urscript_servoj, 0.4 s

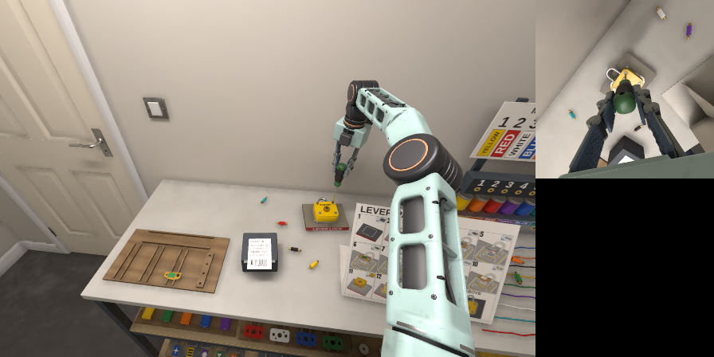R joints 16 66 45 38 -40 83 41, 728 -28 246, 6 1 -100, -52 -85 -4, 31. Torso joints 445. Base. Camera 4 146 772, 77 10 -63, 13 -99 0
servoj([0.2764, 1.1502, 0.7828, 0.6558, -0.6988, 1.4399, 0.7216])
rq_move(198)
set_torso([0.445])
set_base([0.000, 0.000, 0.0000])

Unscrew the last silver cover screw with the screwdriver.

servoj([0.2817, 1.1686, 0.8371, 0.6461, -0.7612, 1.4644, -0.1086])
rq_move(255)
set_base([0.000, 0.000, -0.0001])
